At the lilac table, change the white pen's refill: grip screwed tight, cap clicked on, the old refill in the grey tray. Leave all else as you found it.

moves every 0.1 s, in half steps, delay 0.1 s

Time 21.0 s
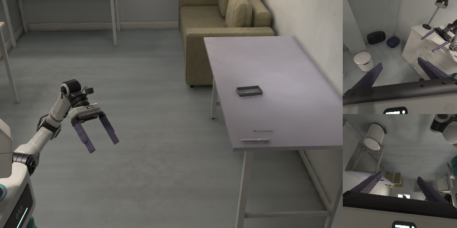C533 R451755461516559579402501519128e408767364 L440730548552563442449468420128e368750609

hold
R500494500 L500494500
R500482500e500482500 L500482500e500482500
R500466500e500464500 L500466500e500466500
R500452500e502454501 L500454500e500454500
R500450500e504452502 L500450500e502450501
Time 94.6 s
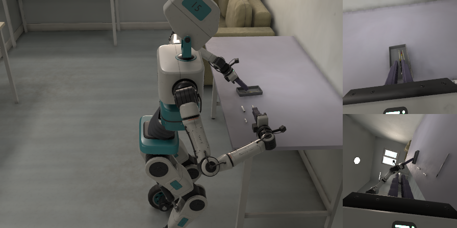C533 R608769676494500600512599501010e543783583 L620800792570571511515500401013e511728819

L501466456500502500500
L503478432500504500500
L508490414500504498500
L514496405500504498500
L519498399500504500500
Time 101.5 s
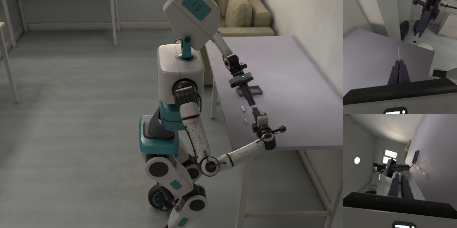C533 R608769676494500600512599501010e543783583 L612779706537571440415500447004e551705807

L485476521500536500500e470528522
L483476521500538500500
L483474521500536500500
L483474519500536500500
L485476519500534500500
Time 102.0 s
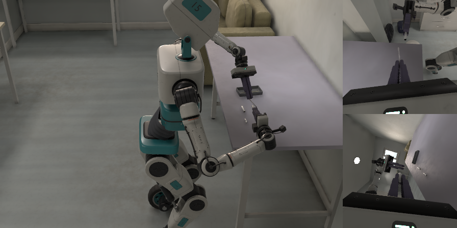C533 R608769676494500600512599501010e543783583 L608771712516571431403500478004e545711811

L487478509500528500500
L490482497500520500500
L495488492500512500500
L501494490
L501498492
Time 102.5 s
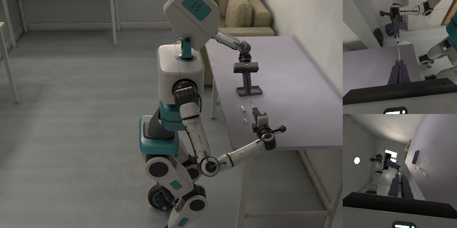C533 R608769676494500600512599500010e543783583 L606767712504571430400500494004e548711810

hold
hold
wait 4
L500500496
L501500492
L501500486
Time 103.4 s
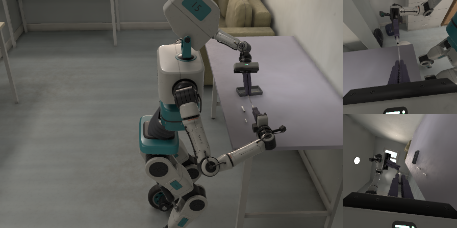C533 R608769676494500600512599500010e543783583 L606767711504571430400500494004e549711809

L501500480
L502500476
L500500472
L502500468
L502500464
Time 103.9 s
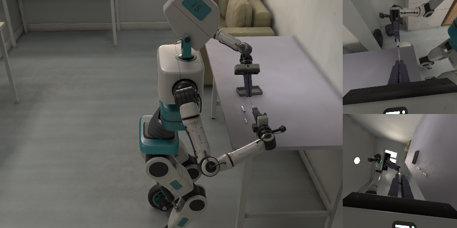C533 R608769676494500600512599500010e543783583 L606767705504571430400500494004e553710806

L503500456e527486480
L504500446e536482470
L504500444
L503500450
L503500462
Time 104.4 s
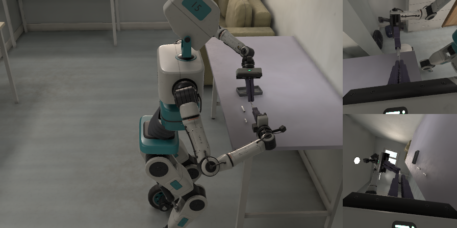C533 R608769676494500600512599501010e543783583 L607767691504571430400500494004e562707799

L502500474
L501500486
L501500492
hold
hold
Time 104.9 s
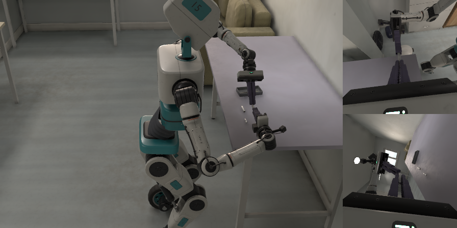C533 R608769675494500600512599500010e543783583 L607767687504571430400500494004e565706796

hold
L498498498498500500524
hold
hold
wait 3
L500500504
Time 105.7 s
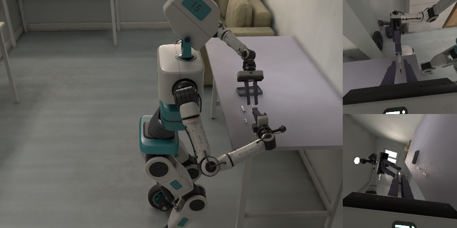C533 R608769676494500600512599500010e543783583 L607767686504571429400500494028e565706796

L499500514
L498500528
L497502544
L496516556500502500517
L496536558
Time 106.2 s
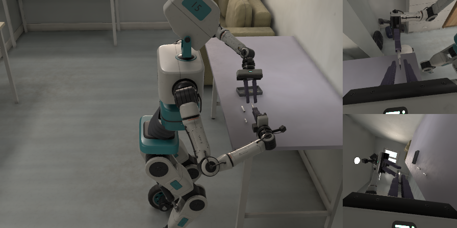C533 R608769676494500600512599501010e543783583 L607768694504571429400500494028e559709802

L498556556
L498576552500502500500e477534520
L497584546e483532513
Re498500496 L497580542500502500500
L498562536
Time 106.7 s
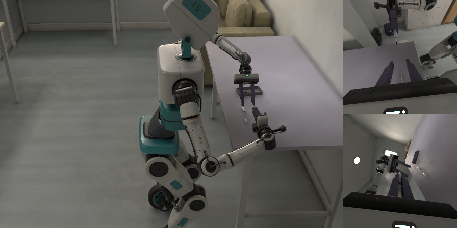C533 R608769676494500600512599500010e543783583 L606786708503570429400500496045e553718807

L498542524
L499526512
hold
hold
hold
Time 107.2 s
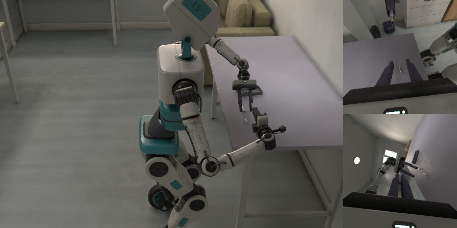C533 R608769676494500600512599500010e543782583 L606794712503570429400500496045e552721808

hold
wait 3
L500508498500502500484
L502516498
L504530496
L505540492
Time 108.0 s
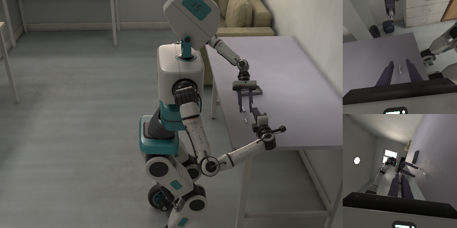C533 R608769676494500600512599500010e543783583 L606796712502570429400500497029e553722807

L505546492
L504544494502500498500
L502536498
L500524498
L500514500500500500500
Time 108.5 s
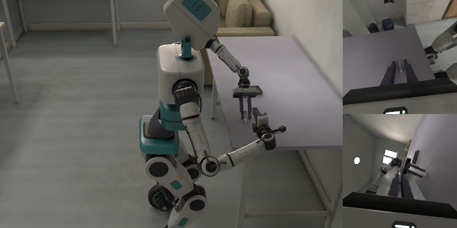C533 R608769676494500600512599500010e543782583 L607807710502571429400500497029e556727805

L500510500
hold
hold
L500502500500500500471
hold
hold
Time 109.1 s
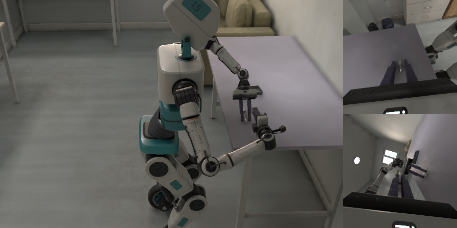C533 R608769676494500600512599500010e543782583 L607809710502571429400500497029e556728805

hold
R500500500
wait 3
L502494500
L500484500
L500464498
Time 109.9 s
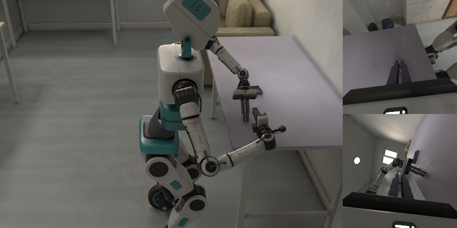C533 R608769676494500600512599501010e543783583 L607808710502571429400500497008e556727805

L498450498
L498432496
L499420492
L499410488502498500500
L497406486e492454505
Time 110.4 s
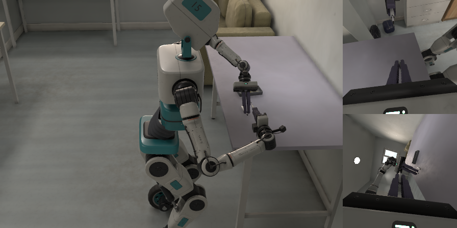C533 R608769676494500600512599501010e543783583 L607791709503571430400501497008e553719807

L497408486500498500500e494456502
L497418482500498502500e498462498
L499440480
L499458478500500500500
L501478482
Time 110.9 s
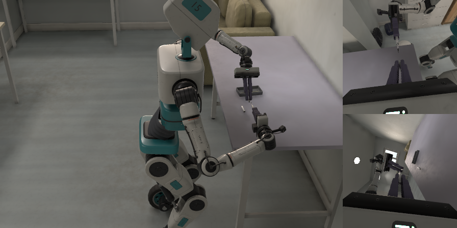C533 R608769676494500600512599501010e543783583 L606770704504572431400500495008e554710806

L501492488
hold
hold
L500500500
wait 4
L500500498
L500500496
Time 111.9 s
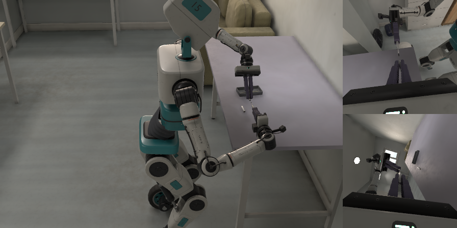C533 R608769676494500600512599500010e543783583 L606768702504572430400500495008e555709805

L501500490
L501500484
L499500480
L497502480
L497502480498498500500
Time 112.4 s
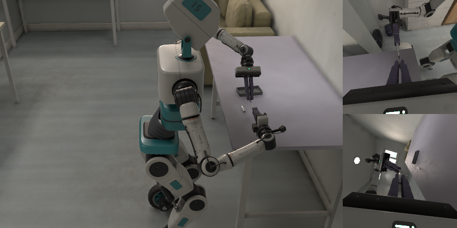C533 R608769676494500600512599500010e543783583 L606768698504572431400500495008e557708803

L499500482
L499500488
L499500492
L499500492
L499500492
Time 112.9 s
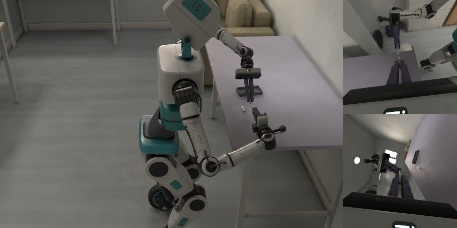C533 R608769676494500600512599500010e543782583 L606768695505571430400501494008e559708802

L502500494
L506500498
L508500499
L508500501
L504500500500500500500
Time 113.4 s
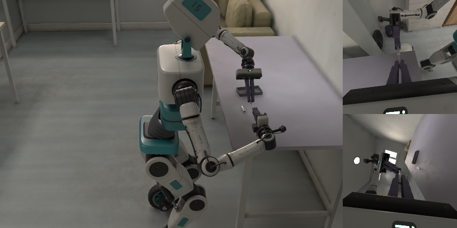C533 R608769676494500600512599500010e543782583 L607768694504571430400500494008e560708801

L496500500
L492500499
L492500499
L498500500
L504498500
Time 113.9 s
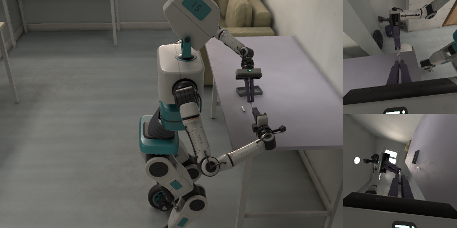C533 R608769676493500600512599501010e543783583 L606768694505571430400500494008e560708801

L508498501
L508500501
L502500500
L496500500
L492498499
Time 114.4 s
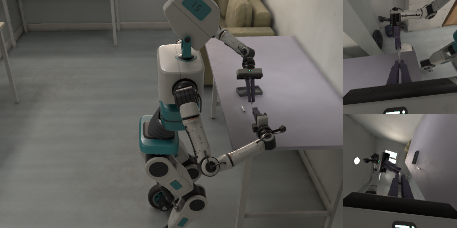C533 R608769676494500600512599500010e543783583 L607768694504571430400500494008e560708801

L492500499
L498500500e500492498
L504498500
L508498501
L508500501
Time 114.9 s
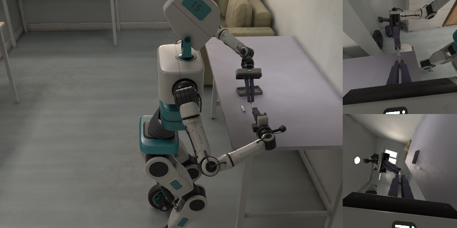C533 R608769676494500600512599501010e543783583 L607767694504571430400500494008e560707801

L502502498
L496502496
hold
hold
L500500500
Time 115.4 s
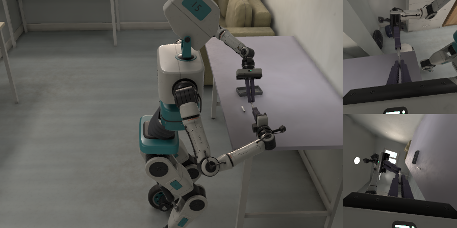C533 R608769676494500600512599500010e543782583 L607768693504571430400500494008e560707801

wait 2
L500500498
L500500494
L501500490
L501500486
L501500486
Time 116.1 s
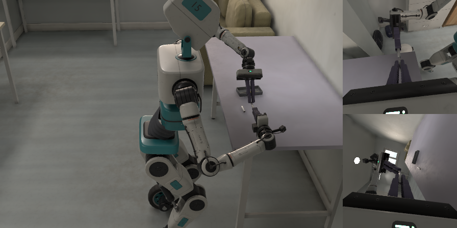C533 R608769676494500600512599500010e543782583 L607768691504571430400500494008e562707799

L501500484
L501500486
L501500490
L500500494
L500500494
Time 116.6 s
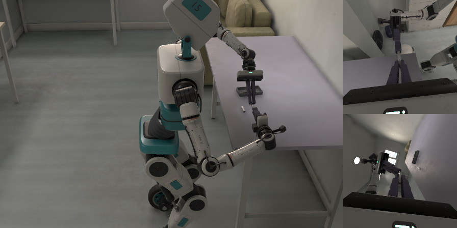C533 R608769676494500600512599500010e543782583 L607768688504572430400500494008e564706797

hold
hold
hold
R498500504498500532500
R498500504495500568500
R498500504494500590500
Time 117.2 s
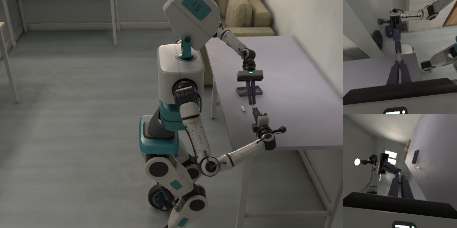C533 R608769675494500600496600499010e543781581 L607768688504572430400500494008e564706797

R498500504493500602500
R500500504493500606500
R500498504495500606500
R498500502495500608500
R498500502493500608500
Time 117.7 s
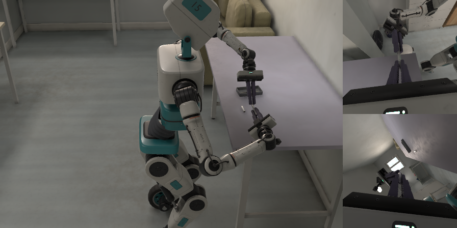C533 R608769675494500600416555495010e545775574 L607768688504572430400500494008e564706797

R498498504493500606500
R500498504493500606500
R500500504495500606500
R500500502495500606500
R498500502493500608500
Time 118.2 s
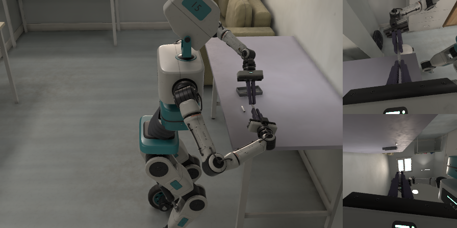C533 R608769675494500600409459495010e548768568 L607768688504572430400500494008e564706797

R500498502493500608500e517464479
R500498504493500606500
R500500502493500604500
R498500502493500606500
R500500502493500606500
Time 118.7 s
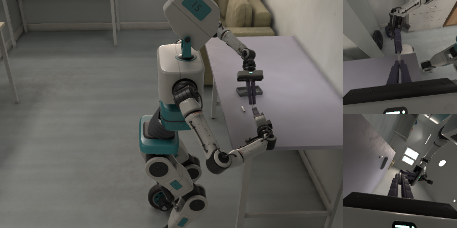C533 R608769675494500600486401500010e552759564 L607768688504572430400500494008e564706797

R500500502493500606500
R500500502493500606500
R500500502493500606500
R500500502493500604500 L498498498
R500500502493500604500
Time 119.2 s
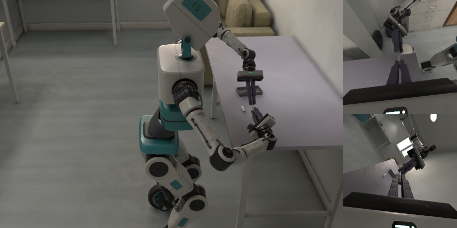C533 R608769675494500600576435505010e555753561 L607768688504572430400500494008e564706797

R500500502493500606500
R500500502493500606500
R500500502493500606500
R500500502493500606500
R500500502493500606500
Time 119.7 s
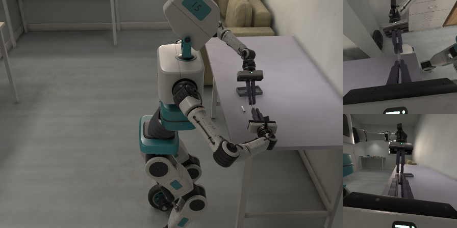C533 R608769676494500600596529506010e558747560 L607768688504572431400500494008e564706797

R500500502493500604500
R500500502493500604500
R500500502493500606500e514472499
R500500502493500604500
R500500502494500594500
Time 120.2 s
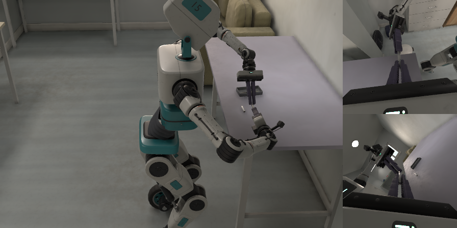C533 R608769675494500600528596501010e561740560 L607768688504572430400500494008e564706797

R500500502495500580500
R500500502497500546500
R500500502499500516500
hold
hold
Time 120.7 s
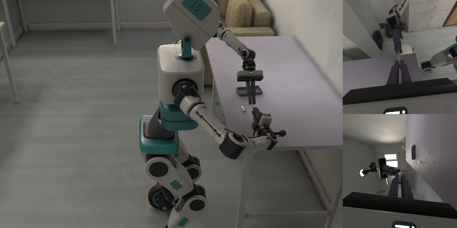C533 R608769675494500600480598498010e563738560 L607768688504572430400500494008e564706797

R500500502500500498510
R500500502500500498508
hold
hold
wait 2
R500500500500500494500
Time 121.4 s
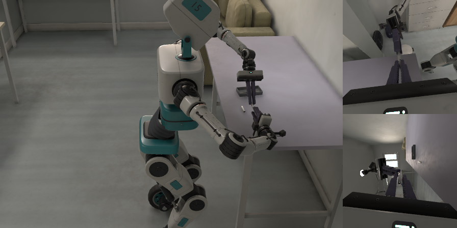C533 R608769676494500600481598498018e563738560 L607768688504571430400500494008e564706797

R500500500502500466500
R500500500504500436500
R500500500506500412500
R500502500505500400500
R500500500505500396500
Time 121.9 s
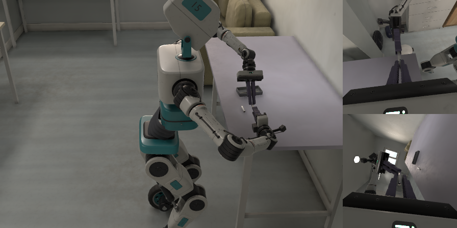C533 R608769676494500600533594502018e561742560 L607768688504571430400500494008e564706797

R500500500507500394500
R500500500507500394500
R500500500507500394500
R500500500507500394500
R500502498507500396500
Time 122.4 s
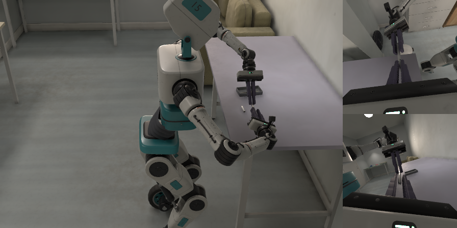C533 R608769676494500600597523506018e557748561 L607768688504571430400500494008e564706797

R500500498505500396500
R500500500505500394500
R498500502507500394500e492518505
R500500500507500394500
R500500500507500394500
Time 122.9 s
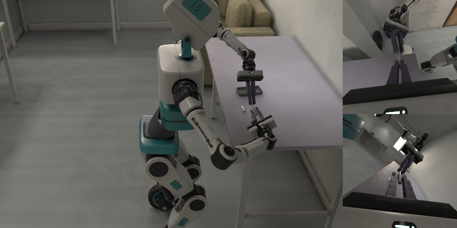C533 R608769676494500600572431504018e554754562 L607767688504571430400500494008e564706797

R500500500507500396500
R500500500505500396500
R500500500505500394500
R500500500507498394500
R500500500507498394500
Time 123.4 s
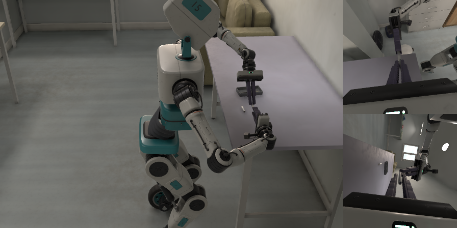C533 R608769676494501600481402500018e551761565 L607768688504571430400500494008e564706797

R500500500507500394500
R500500502507500394500
R500500502507500396500
R500500500507500396500
R500500500505500394500e491524515
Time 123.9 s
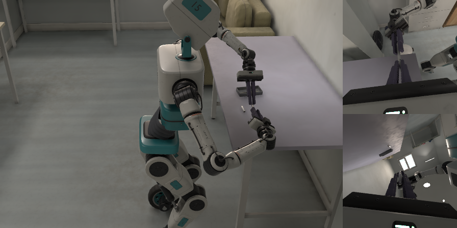C533 R608769676494500600407463495018e547770570 L607768688504571430400500494008e564706797

R500500500505498394500
R500500500507498394500
R500500500507500394500
R500500500507500396500
R500500500505500396500
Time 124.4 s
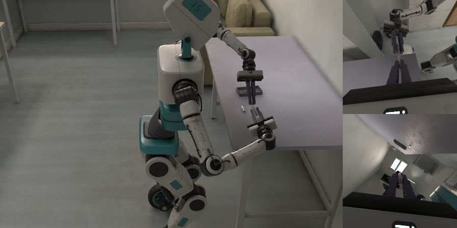C533 R608769676495500600419559495018e544777576 L607768688504571430400500494008e564706797

R500500500505500394500
R498500502507498396500
R500500502506498406500
R500500500503500420500
R500500500501500454500
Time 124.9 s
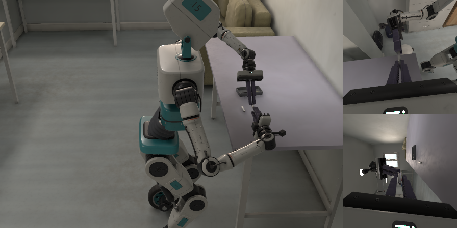C533 R608769676494500600499600500018e542783583 L607768688504571430400500494008e564706797

R500500500501500484500
hold
R500500500500500502482
hold
R500500500500500500500
hold
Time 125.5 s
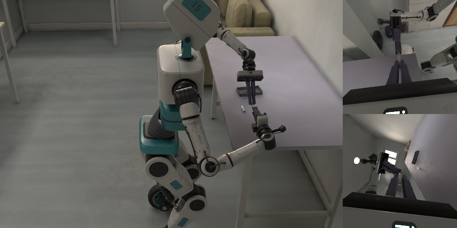C533 R608769676494501600512599500018e542783583 L607768688504571430400500494008e564706797

hold
hold
R500500500500500506500
R500500500498500534500
R500500500496500564500e505482478
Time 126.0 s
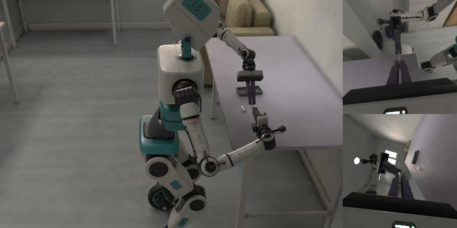C533 R608769676494500600508600500010e542783583 L607768688504571430400500494008e564706797

R500500500494500588500
R500500500493500600500
R500500500493500604500
R500500500493500606500
R500500500493500606500
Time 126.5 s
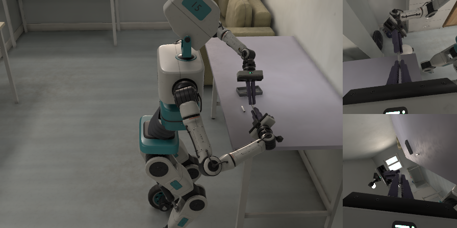C533 R608769676494501600428570495010e545776576 L607768688504571430400500494008e564706797

R500500500493502604500
R500500500493502604500
R500500500493500606500
R500500500493500606500
R500500500493502606500e514466475
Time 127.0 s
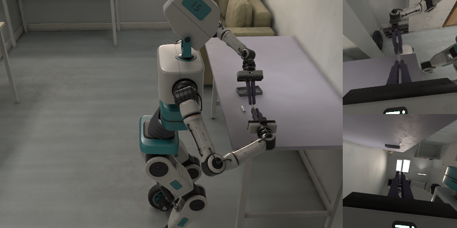C533 R608769676494500600403477494010e548769570 L607768688504571430400500494008e564706797

R500500500493502606500
R500500500493500606500
R502500500493500604500 L500500500
R500500500493502604500
R500500500493502606500
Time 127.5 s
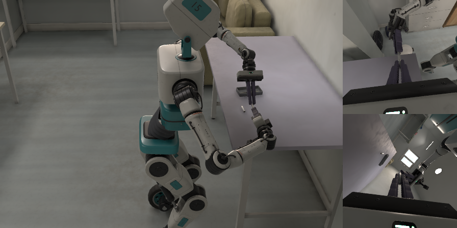C533 R608769676494500600466406498010e551761565 L607768688505571430400500494008e564706797

R500500500493500606500
R502500500493500606500
R502500500493500606500
R500500500493500604500
R500500500493502604500
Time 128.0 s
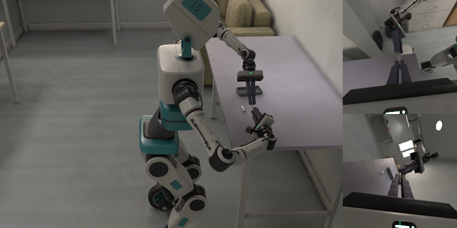C533 R608769676494500600561421504010e555755562 L607768688505571430400500494008e564706797

R500500500493502606500
R500500500493500606500
R500500500493500606500
R500502500493500606500
R500500500493500606500
